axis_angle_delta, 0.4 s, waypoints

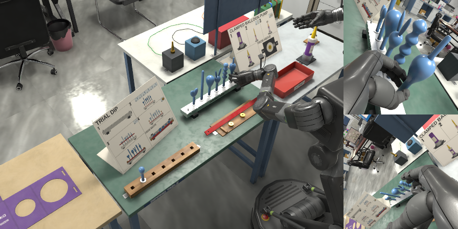R 431 -111 496, 5 98 -19, 92 -12 -38, 96, tips 15 -12 123, 21 106 124, 4 106 125, -13 107 122, -28 104 102. L 652 97 106, 88 16 -45, 18 -98 -1, 8, tips 15 -33 124, 24 -57 125, 6 -57 126, -10 -43 56, -22 -42 51. Base. Camera -556 1127 1376, 62 -32 -71, -48 -87 -3

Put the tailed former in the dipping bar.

right position: -0.1 -0.1 0.0; rotation: 0.33 -0.29 -0.90 0.2
left position: 0.0 0.0 -1.0; rotation: -0.89 0.23 -0.40 0.1; gripper: 0.0; thumb: 0.2 -1.5 -0.6; index: -0.2 0.7 -0.3; middle: -0.1 0.8 -0.3; ring: 0.0 0.1 0.0; little: 0.0 0.0 0.0
base: 0.0 0.0 0.0
